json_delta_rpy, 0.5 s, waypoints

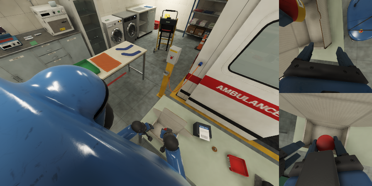R 367 16 170, 47 17 -87, 35 -94 0, 54. L 302 136 115, 37 -20 -91, -84 35 -42, 76. Base. Camera 87 49 920, 46 39 -80, 65 -76 0

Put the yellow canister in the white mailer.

{"right": {"position": {"x": 3.5, "y": 11.8, "z": -10.0}, "rotation": {"roll": 0.3, "pitch": -0.4, "yaw": 4.5}, "grip": 0.48}, "left": {"position": {"x": -2.3, "y": 20.0, "z": -1.7}, "rotation": {"roll": 5.4, "pitch": -3.2, "yaw": -0.7}}, "base": {"forward": -0.1, "left": 0.0, "turn_left": 0.0}}
